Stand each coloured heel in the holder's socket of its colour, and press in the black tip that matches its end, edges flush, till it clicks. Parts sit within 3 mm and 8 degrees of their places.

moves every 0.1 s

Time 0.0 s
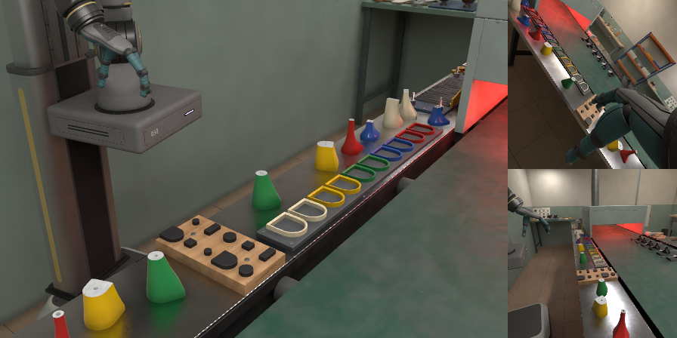C526 R442573477500600500590500456080t513490603i520589604m505590605e418505561

hold
hold
Ri501500500
Rm501500500
Ri502500500m502500500
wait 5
B502497498
B507488491
R501500498 B515475483
B522463475
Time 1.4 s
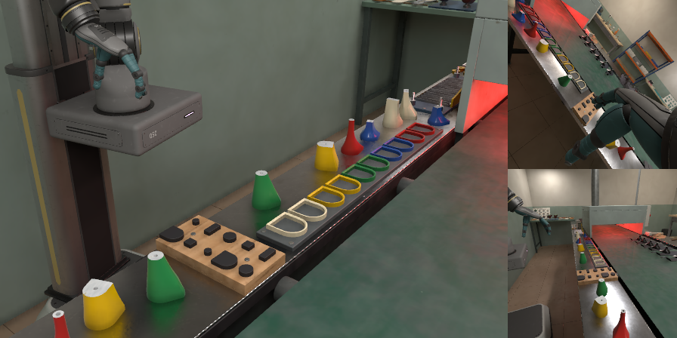C526 R440572474500600500589500455080t513490603i520589604m505590605e418505555

B526454468
B529448464
B531446462
B530447463
B528451466
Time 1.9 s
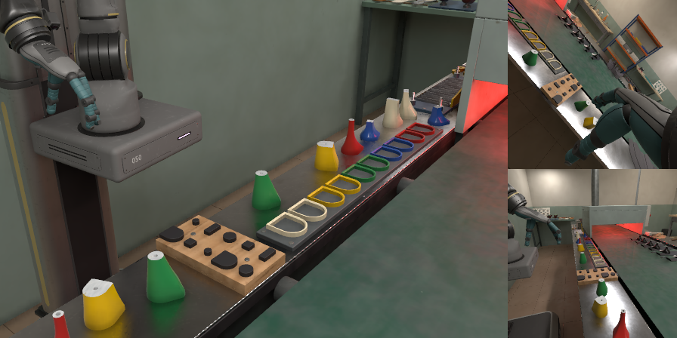C526 R428573436500600500582500443080t513490603i520589604m505590605e418505523

B524458471
R500500501 B519468477
B512480485
hold
hold
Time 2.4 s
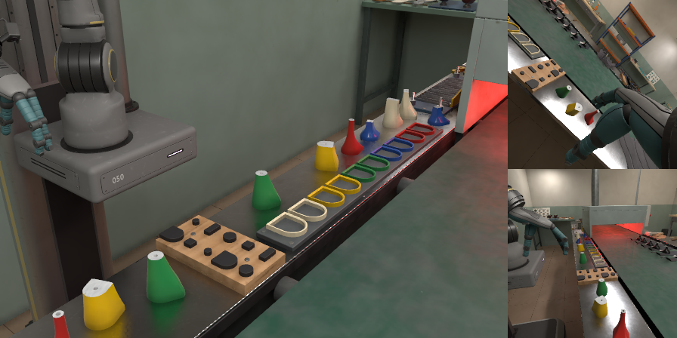C526 R420573418500600500578500437080t513490603i520589604m505590605e415505505

hold
hold
hold
R505500490t500503501i500494501m500497500
R509500479t500508501i500489501m500491500
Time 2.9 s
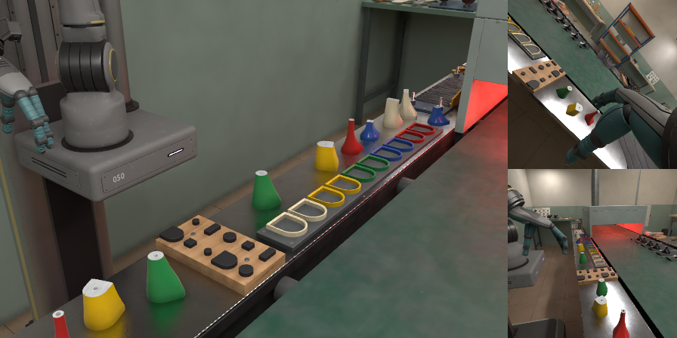C526 R420573418500600500578500438080t513490603i520587605m505589605e415505505

R515502466t500511501i500486501m500488500
R518503457500501500500t500512500i500489500m500488500
R521506451t500511500i500489500m500488500
R522508447t500511500i500490500m500488500
R523511447t500513500i500490500m500488500
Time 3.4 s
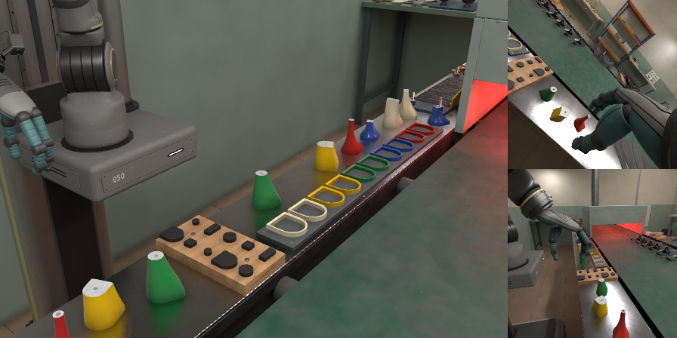C526 R428574400500600501578500437049t513507605i520568606m505570605e417508488

R522515447i500495500m500495500
R522520449500501500500t500503500i500497500m500495500
R520526452m500499500
R519534457499501500500t501509499i500493499m500494499
R516541463t500502500i500499500m500499500
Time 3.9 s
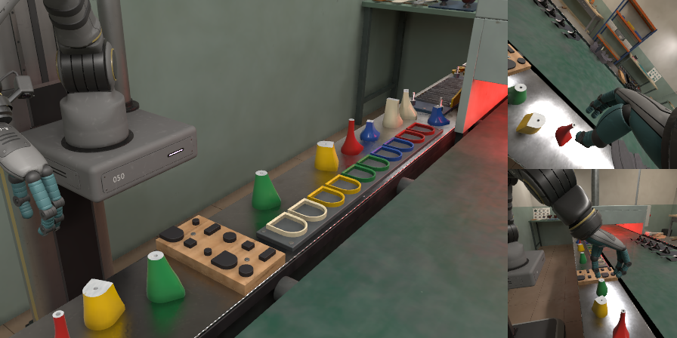C526 R438584377500600501577501436032t513516605i520560605m505562605e421518467

R511544472499501500500t500508499i500497499m500495499
R507544481t499498500i500503500m500501500
R504537490
R502529495
R500516498t500498500
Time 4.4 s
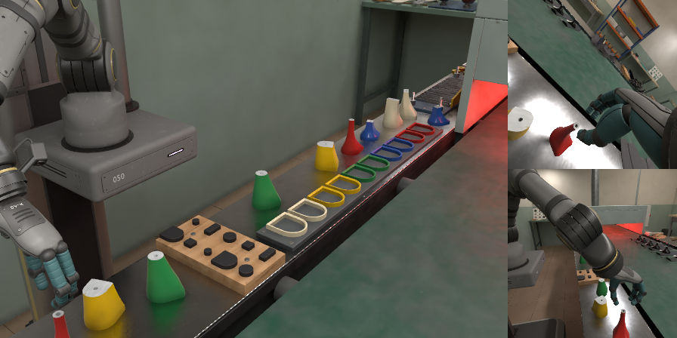C526 R441602369500600501577501436030t512518604i520561605m505561605e422528456

hold
hold
R501500501
hold
hold
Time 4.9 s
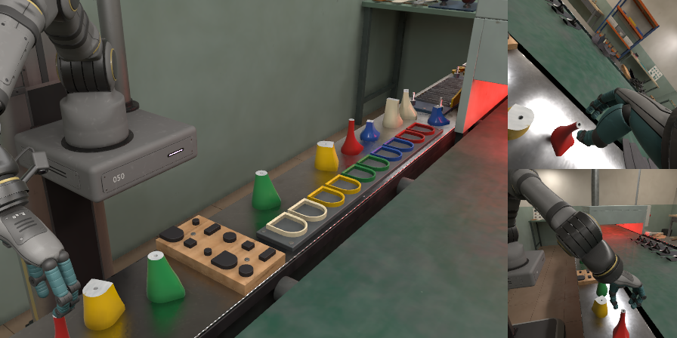C526 R441604369500600500577500436031t512517604i520561605m505561605e422528456

R500505500
R499511500500499500500
R499519500
R499522500
R500525500
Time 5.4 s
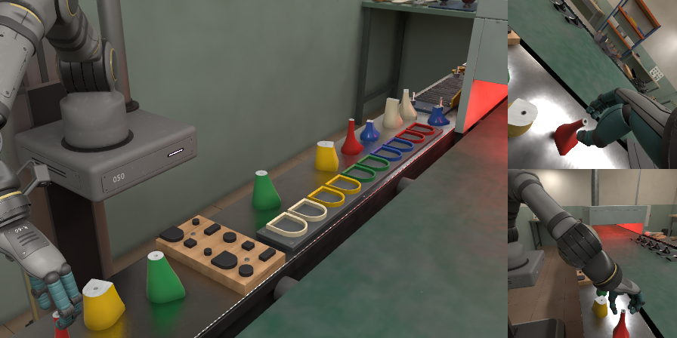C526 R441609369500600500577500436031t512517604i520561605m505561605e421530454

R500525500
R501521500
R500517500t500503500i500498500m500498500
R501511500t500505500i500495500m500496500
R500507500m500496500
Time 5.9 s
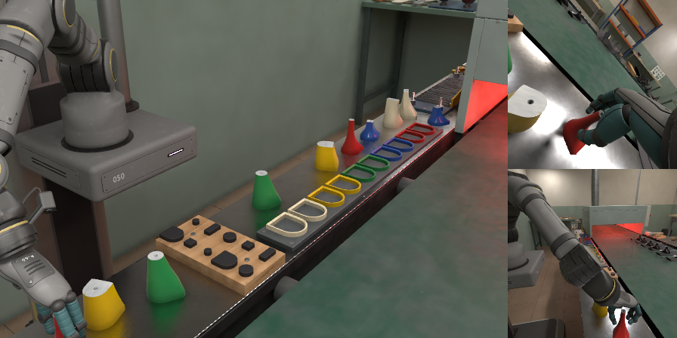C526 R441618369500600500577500436029t513519604i520560605m505560605e420534452

R500504500t500504500i500495500m500496500
Rt500504500i500495500m500496500
Ri500495500m500496500
Rt500503500i500495500m500496500
Rt500504500i500495500m500496500
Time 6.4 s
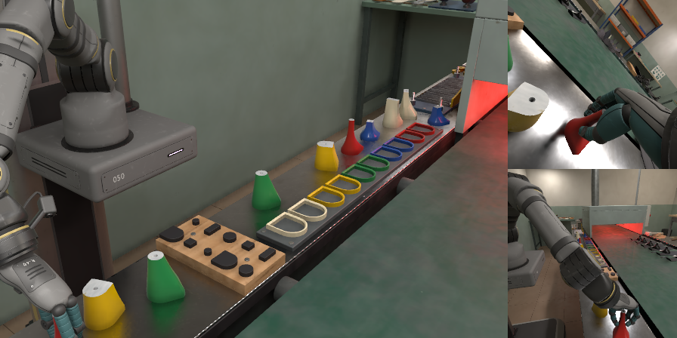C526 R441620369500600500577500436016t513524604i520553605m505554605e420534451

Rt500499500i500501500m500496500
Rt500502500i500498500m500499500
Rt501506498i499496499m500499499
Rt501510497i499495498m500498498
R501498500t501509498
R501488500500501500500i499495499m500496499
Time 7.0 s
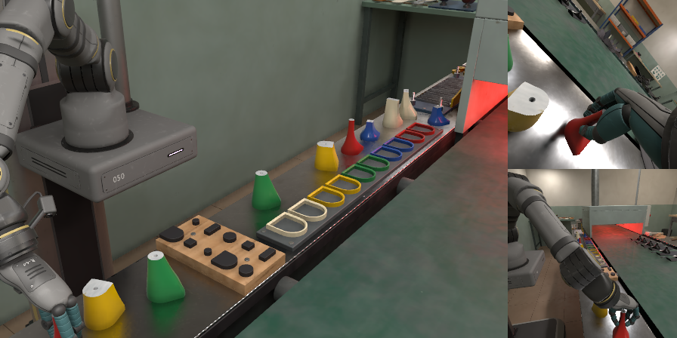C526 R441620369500600500577500436013t513525604i520551605m505552605e420534451

R503476503500503500500i499495499
R511463510500506500500t501508498
R520457520500508500500
R531459530500511500500t501509497
R538465539500513500500t501510497i499494498m500495498
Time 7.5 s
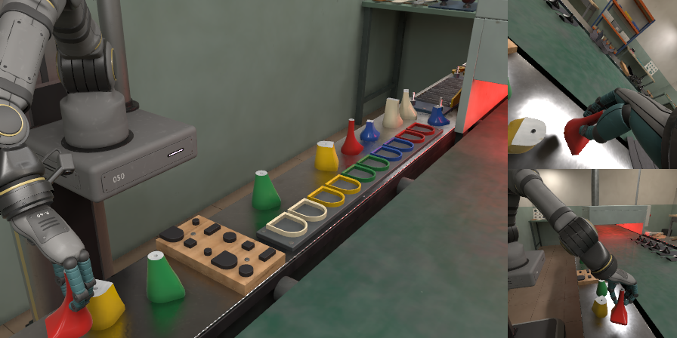C526 R447605375500600500571500429013t513526604i520551606m505552605e424523461

R544474544500515500500t501511497
R545480546500515500500
R546486547500515500500i499494498
R547489547501515500500
R548492548501516500500
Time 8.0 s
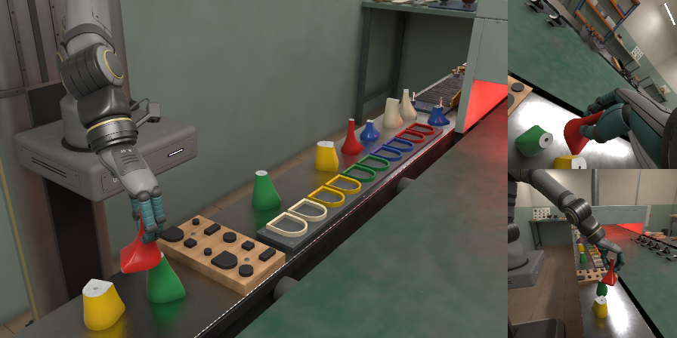C526 R465597394500600499554500416013t513526604i520551606m506552605e431511482

R548494547501516500500
R546495545500515500500
R542497541500513500500
R534498533500511500500
R525499524500508500500
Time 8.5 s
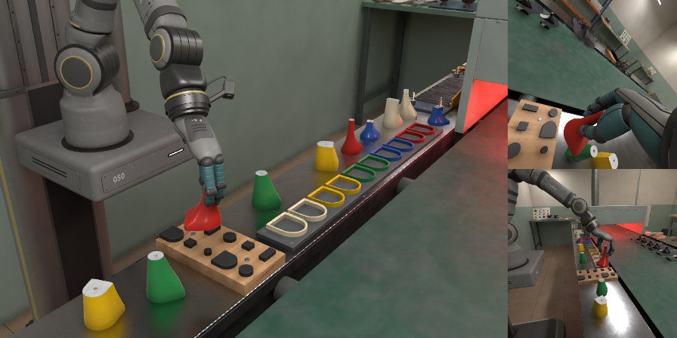C526 R486594415500600500532500405013t513526604i520551606m506552605e439509498

R515499514
hold
hold
hold
hold
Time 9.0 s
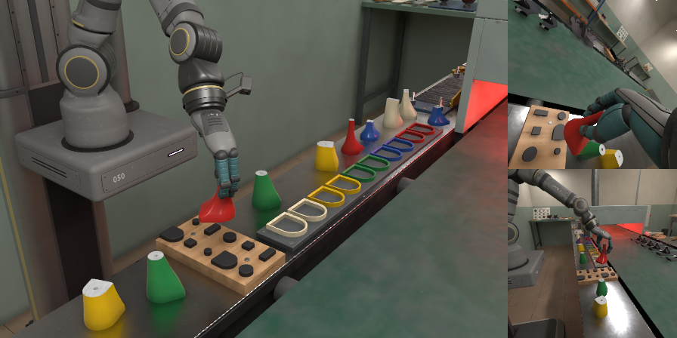C526 R490594419500600500529500404013t513526604i520551606m506552605e441510500

B500505500
B500514500
B500525500
B501534500
B501543500
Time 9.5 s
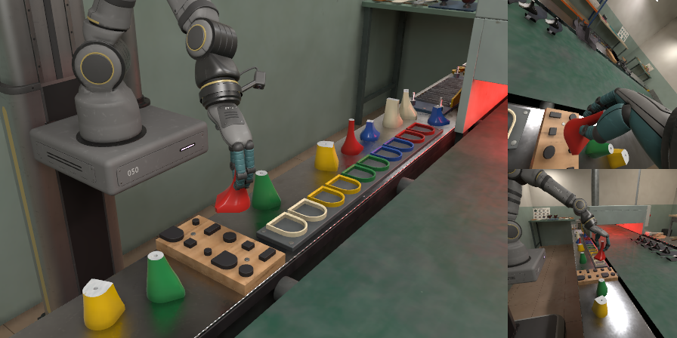C526 R497594428500600500529500404013t513526604i520551606m506552605e447510508

Rm499494497 B501551500
B500558500
B501563500
B501567500
B501570500
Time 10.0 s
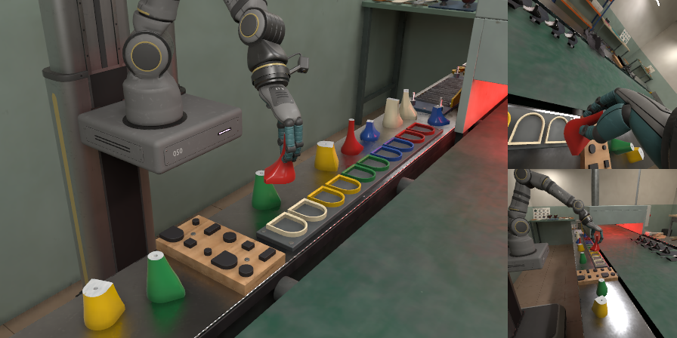C526 R517594453500600500529500404013t513526604i520550605m505551605e466510531

B501571500
B501570500
B501568500
B500564500
B500559500
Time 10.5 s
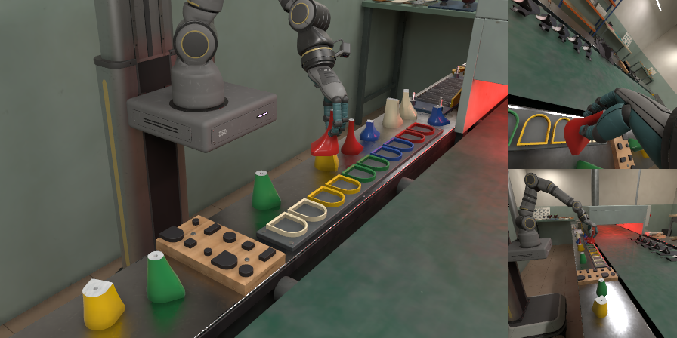C526 R540594481500600500529500404013t513526604i520550605m505551605e489510559

B501553500
B501545500
B501537500
B500527500
B500517500
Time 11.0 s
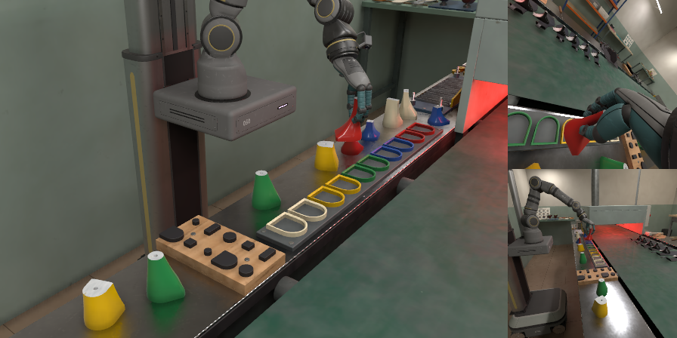C526 R553594496500600500529500404013t513526604i520550605m505551605e504510577

hold
hold
hold
R509500509500503500500 B500501500
R520500520500507500500
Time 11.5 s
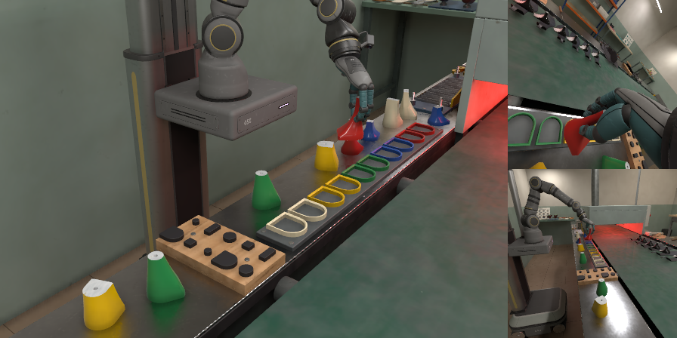C526 R554594497500600500528500404013t513526604i520550605m505551605e505510579

R534500533500511501500
R542501541500514501500
R548503547499516501500
R551504551499517501500
R552507552499518501500
